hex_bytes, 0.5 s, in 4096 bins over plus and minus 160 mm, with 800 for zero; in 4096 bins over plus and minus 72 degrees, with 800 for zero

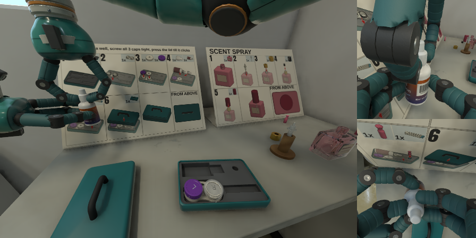R -209 83 261, 1 100 0, 93 -1 36, 10, tips 0 -17 130, 12 7 130, -12 12 130. L -214 106 256, 82 19 54, 55 -1 -83, 25, tips 0 22 145, 12 -20 146, -12 -20 146. Base. Head -14 26. Camera 217, 0 44 90, 100 0 0

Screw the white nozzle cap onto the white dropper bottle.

800800800800800800DAD8007AA806800846806800870812800800800800800800EBD8007F17FA8007F47FA8007F080B800800800800800
